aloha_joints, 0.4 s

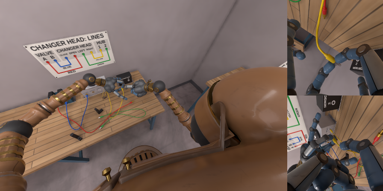R joints 102 26 -107 136 42 -66 -135, 610 -150 193, 67 52 -53, -74 47 -47, 0, tips 0 28 137, 30 0 179, 0 -24 92, -29 0 179. L joints 33 67 -93 92 94 -50 -49, 690 -106 139, 0 -71 -71, 14 70 -70, 6, tips 0 13 162, 115 0 177, 0 -13 161, -116 0 177. Torso joints 394. Base. Camera 102 -33 809, 52 -25 -81, -44 -90 0
[0.581, 1.164, -1.625, 1.606, 1.640, -0.879, -0.856, 0.03, 0.000, 0.013, 0.162, 0.115, 0.000, 0.177, 0.000, -0.013, 0.161, -0.116, 0.000, 0.177, 1.784, 0.461, -1.876, 2.375, 0.739, -1.161, -2.363, 0.00, 0.000, 0.028, 0.137, 0.030, 0.000, 0.179, 0.000, -0.024, 0.092, -0.029, 0.000, 0.179, 0.394, 0.000, 0.000, 0.000]

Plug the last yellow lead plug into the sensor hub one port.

[0.581, 1.164, -1.625, 1.606, 1.641, -0.879, -0.856, 0.00, 0.001, -0.003, 0.148, 0.115, 0.000, 0.177, -0.001, 0.009, 0.144, -0.116, 0.000, 0.177, 1.786, 0.463, -1.877, 2.374, 0.741, -1.159, -2.364, 0.00, 0.000, 0.035, 0.122, 0.030, 0.000, 0.179, 0.000, -0.022, 0.103, -0.029, 0.000, 0.179, 0.394, 0.000, 0.000, 0.000]
